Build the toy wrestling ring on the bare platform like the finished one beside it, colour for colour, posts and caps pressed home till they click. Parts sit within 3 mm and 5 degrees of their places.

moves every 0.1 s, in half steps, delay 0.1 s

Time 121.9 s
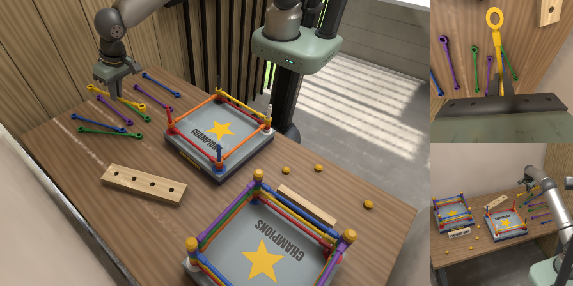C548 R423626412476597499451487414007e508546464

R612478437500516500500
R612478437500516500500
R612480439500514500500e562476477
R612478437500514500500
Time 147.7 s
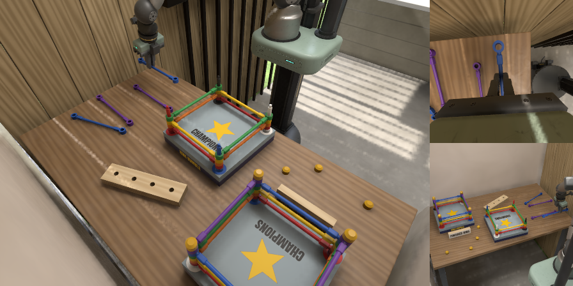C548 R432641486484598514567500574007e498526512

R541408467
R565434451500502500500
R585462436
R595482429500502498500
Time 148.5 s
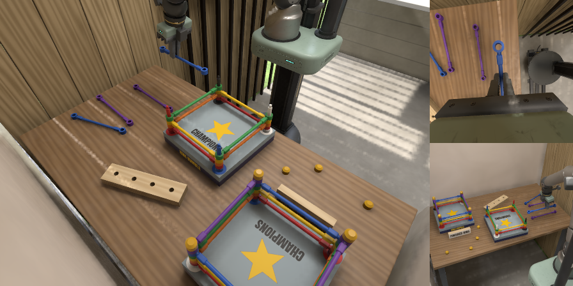C548 R464620462484598514568500573007e521508506

R598490425500502498500
R598492425500502498500
R597490427500502500500e523496473
R598490427500502500500
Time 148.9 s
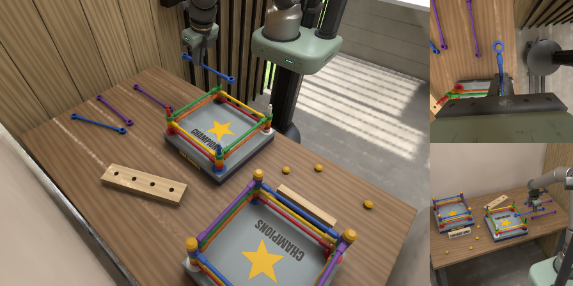C548 R486618445485598515570500572007e530506500

R597490427
R595492427500502498500
R576500441
R552510460
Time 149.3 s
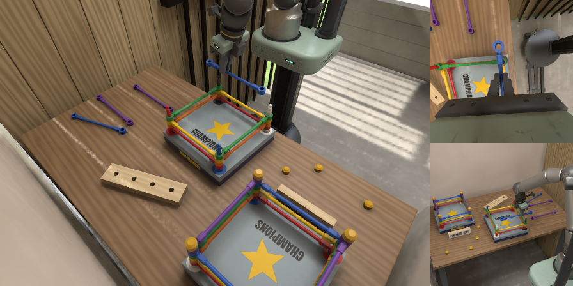C548 R507616430485598515571500571007e535506493

R526526481
R509536493
R500526500
hold
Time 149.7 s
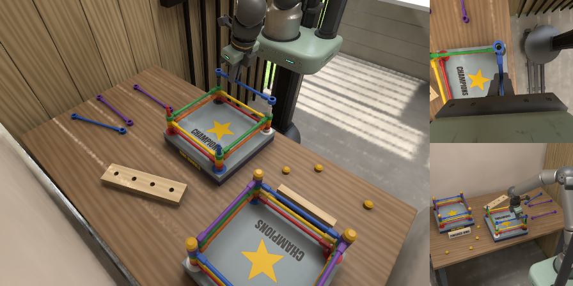C548 R513622426486598515571499571007e534508487

hold
hold
R500508500
R500514502
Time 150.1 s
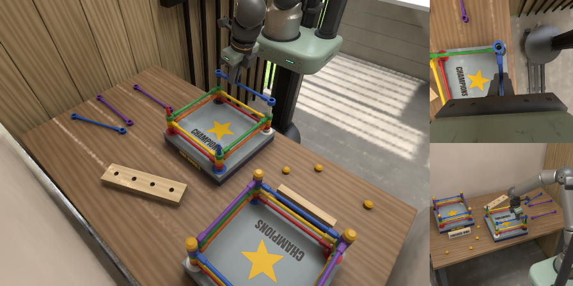C548 R512622426486598515571500571007e534508487

R500518500
R500518500
R500520500
R500520500
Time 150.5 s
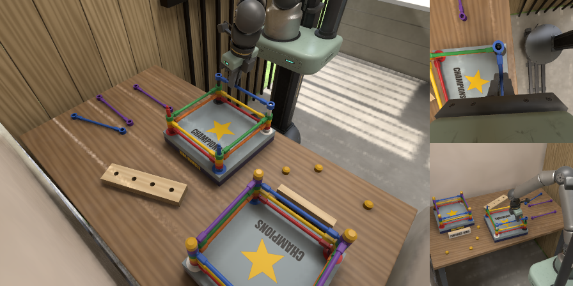C548 R512626426486598515571500571007e533510485

R500518500
R500518500
R500520500
R500520500
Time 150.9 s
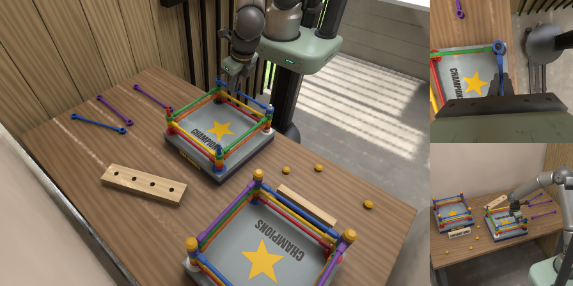C548 R512631426486598515571500571007e531511483

hold
R500502500
hold
hold
R500500500500500500512
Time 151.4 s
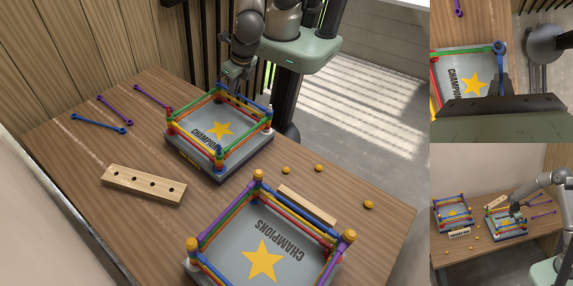C548 R512633426486598515571500571007e530512482

hold
hold
hold
R500486500
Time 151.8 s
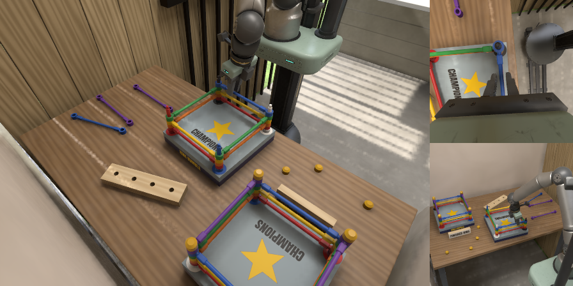C548 R512633426486598515571500571019e530512482

R500462500
R500446500
R500446500
R490458499500508502496
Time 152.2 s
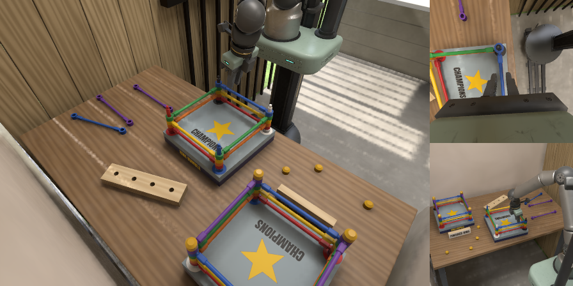C548 R512624426485598515571500571019e533510485

R474474499496518504500
R447496498491534509500
R423514496487552513500
R409524494486562516500
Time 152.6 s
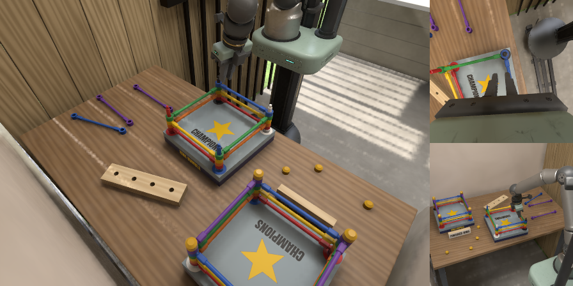C548 R504620426483598513583507555015e534508488

R403526495482564516500
R403528497479566514500
R403526497479566514500
R403526495479564514500
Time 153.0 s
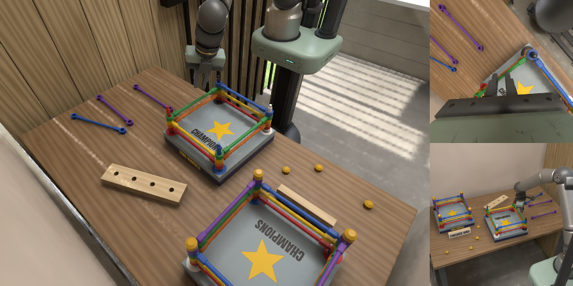C548 R485625425479597510597519513015e528513483

R405526494479564514500e468532479
R403526495477564513500
R403526497475564513500
R405526496475564513500
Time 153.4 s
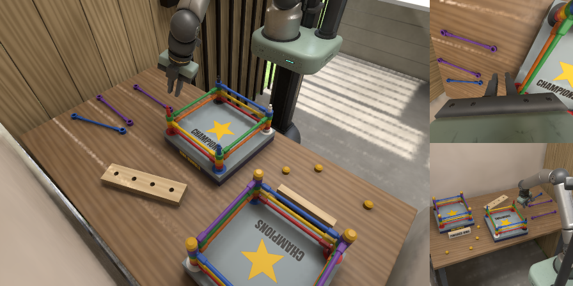C548 R464631423474596506589527462015e521520478

R405526494475564511500
R403526495473564509500
R403526495473562509500
R405524496473562509500
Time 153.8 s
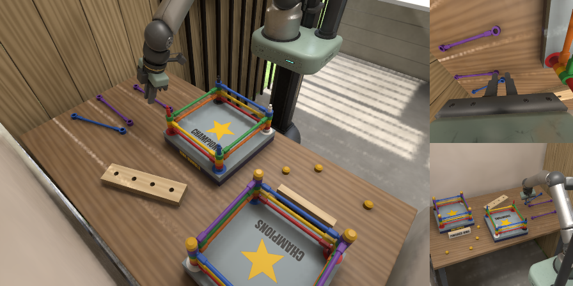C548 R442637422468595502556521420015e514530473

R405524494471562509500
R405526494469562510500
R405528494469562508500
R407526494468560506500
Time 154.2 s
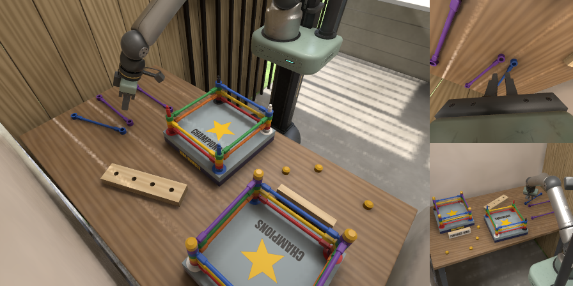C548 R419643421462593498505500400015e506543469

R407524496468558506500
R425524496474548505500
R453526497484530502500
R475532497492514501500
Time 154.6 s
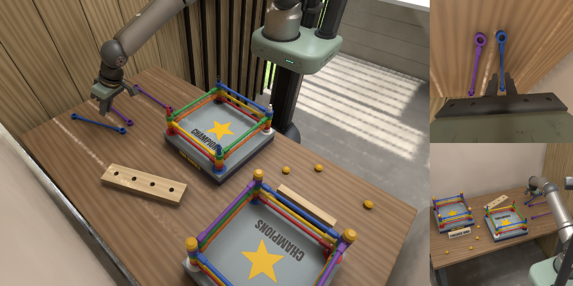C548 R401649420458591495467480408015e497560467

R482538498496504502500
R488534497
hold
hold
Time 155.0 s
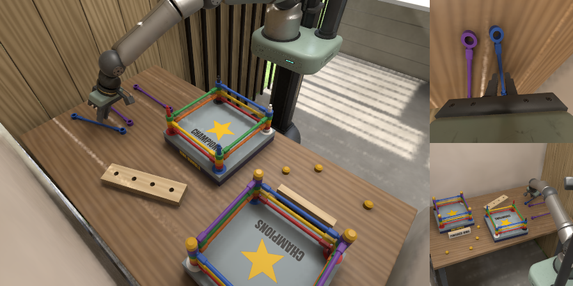C548 R397656420457590495463478410015e494569467

hold
hold
R496512500
R490522499
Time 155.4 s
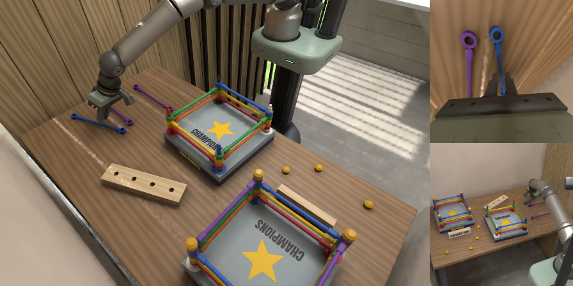C548 R397656420457590495464477410015e494569467

R488528499
R490522499
R494514501
hold
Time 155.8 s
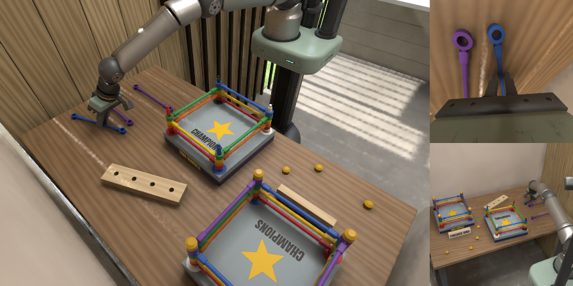C548 R395661420457590495464477410015e492576467

hold
R500500500500500500484
hold
hold
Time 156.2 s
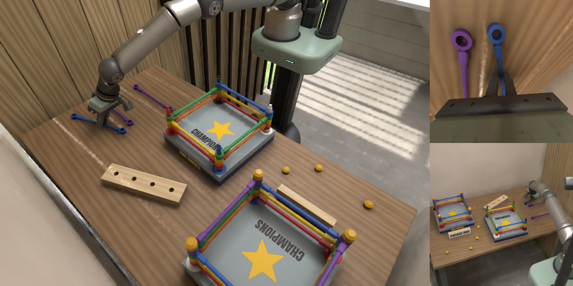C548 R395661420457590495464477410008e492577468

hold
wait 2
R500478500
R502458500
R506448497
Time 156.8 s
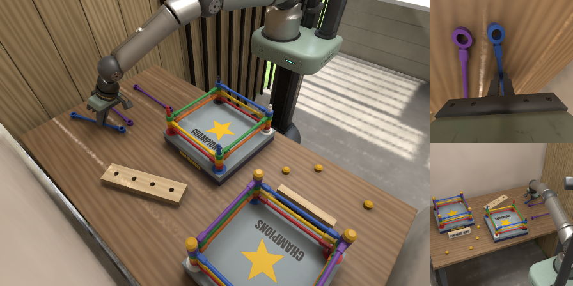C548 R395658420457590495464477410007e492575468

R513450492
R540448479500506498500
R573448466500510498500
R597452453500512500500
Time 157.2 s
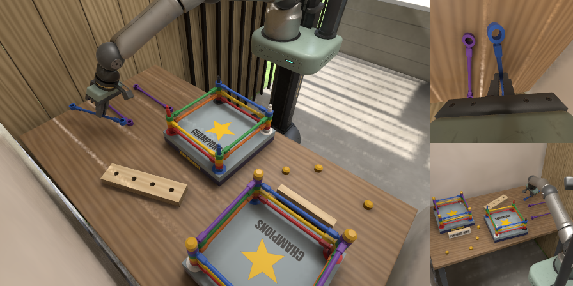C548 R401647417458591495461477411007e496565466

R605456450502514500500
R607458450502516498500e575442466
R609458448500516498500e573448470
R609458448500514500500
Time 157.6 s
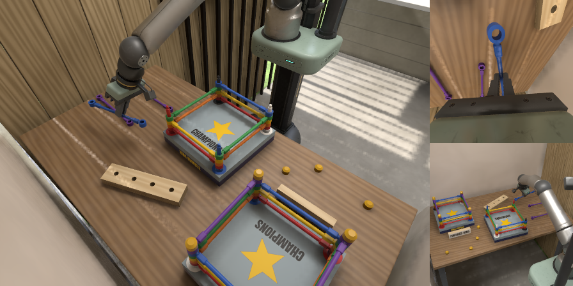C548 R425637406458591500452478415007e512549458

R609458448502514500500
R609458450502514500500
R607458450500514500500
R609458448500514500500
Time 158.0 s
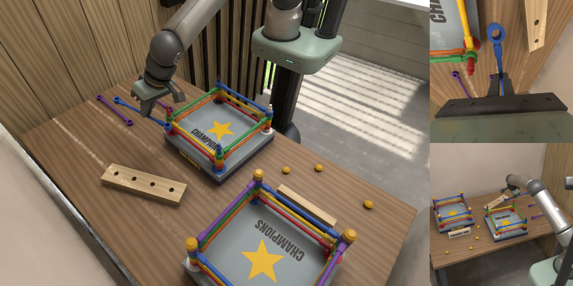C548 R449628394458591505443478421007e529540452

R609460448502514500500
R609458446500516500500
R605462450500514500500
R586474458500512502500
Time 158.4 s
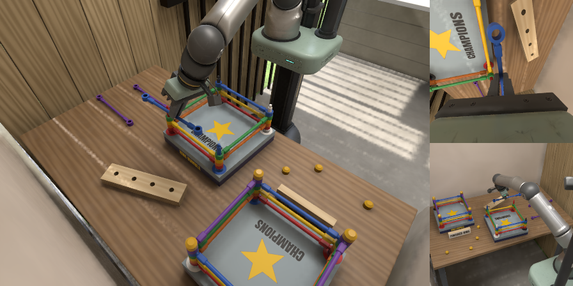C548 R473619383459591509434477428007e545537448

R563490469500508502500
R532516484500504500500
R510534497
R500528500
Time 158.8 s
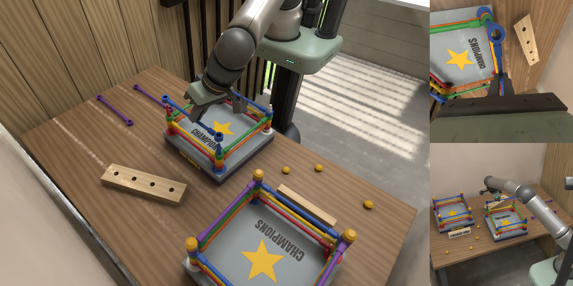C548 R484619378458590512431477432007e553538445

hold
hold
hold
R500508500
R500516500502500500500
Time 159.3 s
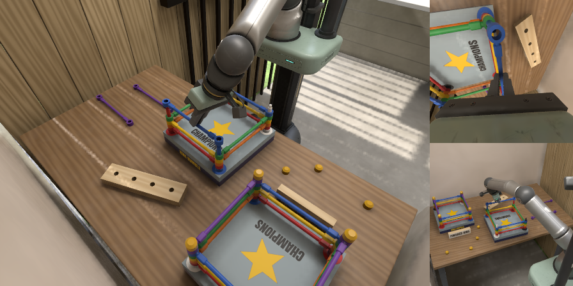C548 R484621378458590512431477431007e553539444

R500520500
R500518500
R500518500
R500520500
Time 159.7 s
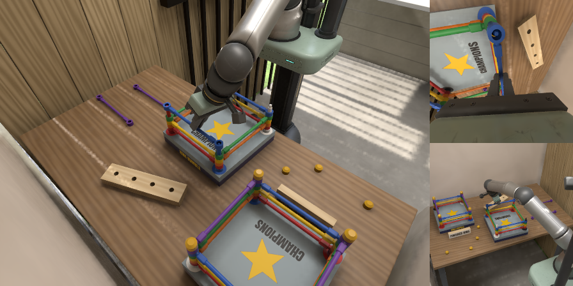C548 R484625378459590513431478431007e552541443

R500520500
R500520500
R500520500
R500518500
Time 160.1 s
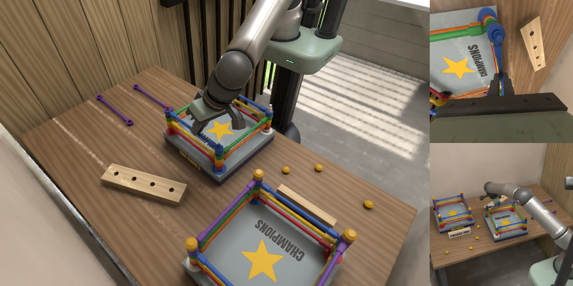C548 R484630378459590513431478431007e552543442

R500510500
hold
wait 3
R500500500500500500512
hold
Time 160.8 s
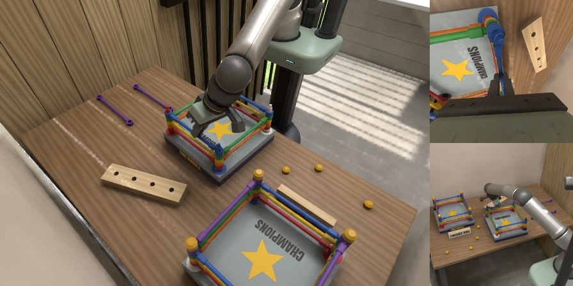C548 R484632378459590512431478431007e552544441

hold
hold
R500486500
R500460500
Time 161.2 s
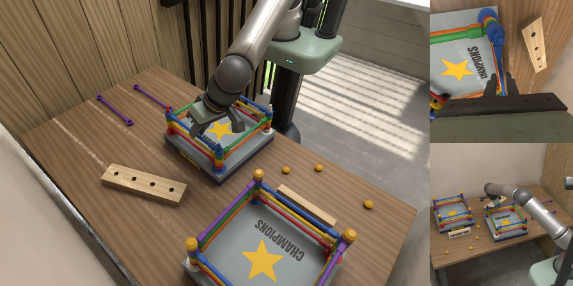C548 R484632378459590512431478431019e552544441

R498432502
R496412504
R486420522500500496504
R471450547499500492500
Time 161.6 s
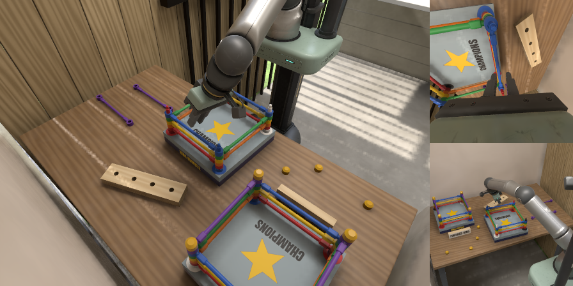C548 R484618378459590512431478431019e553538445

R456488573497498488500
R446518591496498484500e453454551
R439532601496498482500
R437536604496496482500
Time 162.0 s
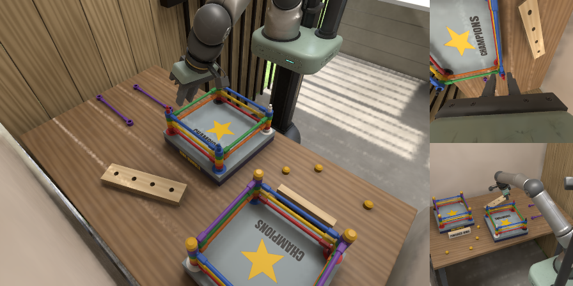C548 R475614393466594510430482431023e546528454

R441536601496496482500
R439536603496498482500
R437536604496498482500
R437536604496496482500
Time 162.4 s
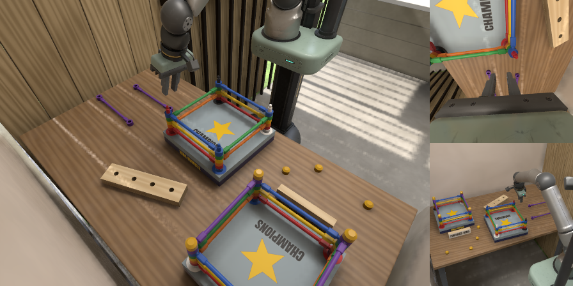C548 R462622415479598506430489430023e534522465

R439536601496496484500
R439536603496496484500
R443542599496496484500
R446556591496498484500
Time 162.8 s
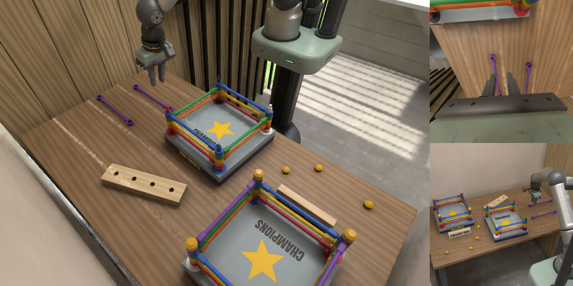C548 R448630438491600503431496428023e519523476

R459572569497498488500
R476590539497498494500
R491590513
R498574502500500500500
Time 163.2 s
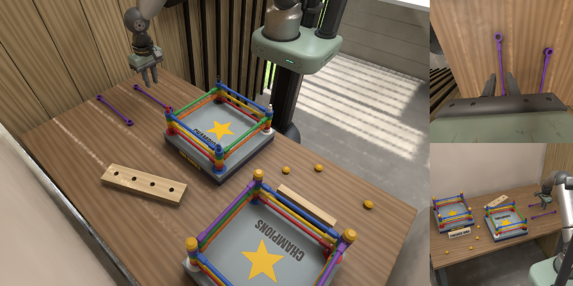C548 R439646453500600500432500426023e505532481

R500546502
R500520500
hold
hold
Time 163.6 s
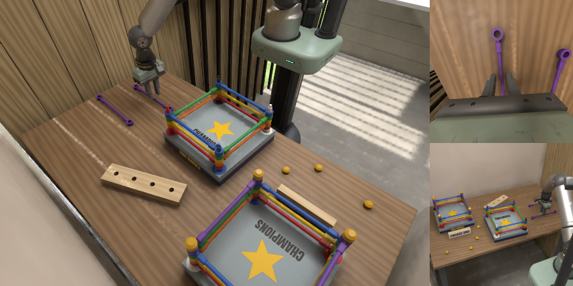C548 R438657454500600500432500426023e501538479

hold
R500512500
R500524502
R500528500
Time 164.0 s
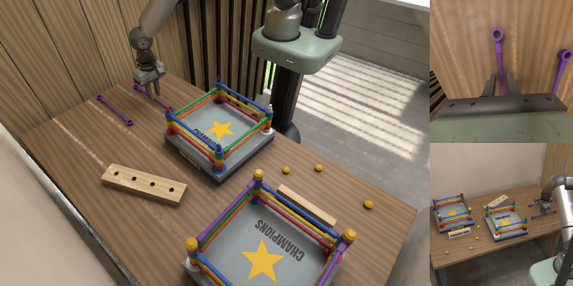C548 R439659454500600500432500426023e501538479

R500524500
R502516500
R500504500
hold
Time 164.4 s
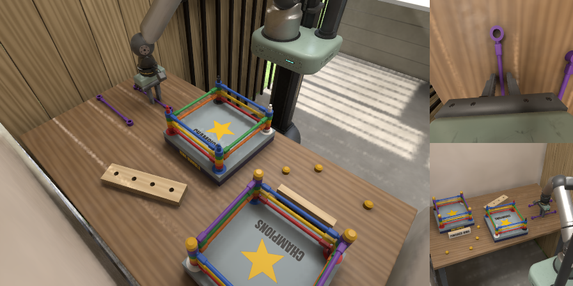C548 R439663454500600500432500426023e499541478

R500500500500500500476
R500500500
hold
hold
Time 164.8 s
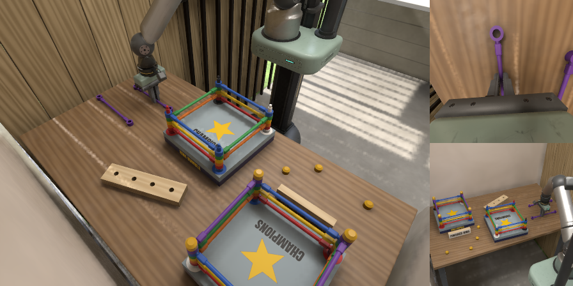C548 R439663454500600500432500426007e499541478

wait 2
R500474500
R502444498500498500500
R513414491500488500500
R528400481500474500500
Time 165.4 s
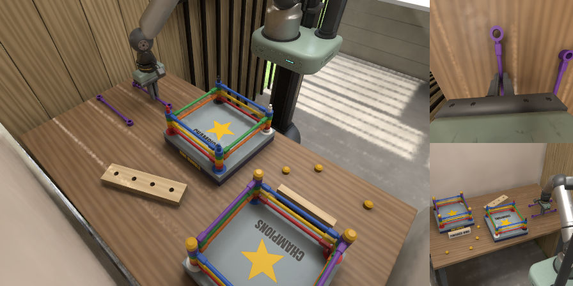C548 R439657453500600500433500426007e501538479

R549410468500454500500
R566434458502440498500
R573446452502434498500e540456516
R575446449500432498500
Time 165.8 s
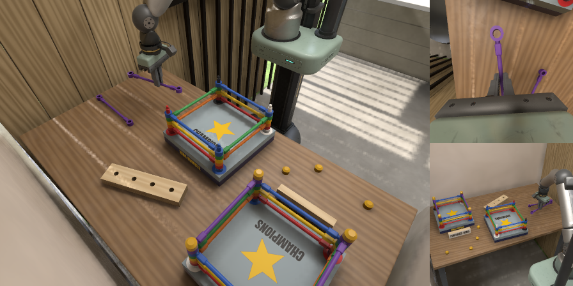C548 R449638447500600500460500409007e512525482

R573446450500430500500
R573448450500430500500
R575448451500432498500
R573448450500432498500
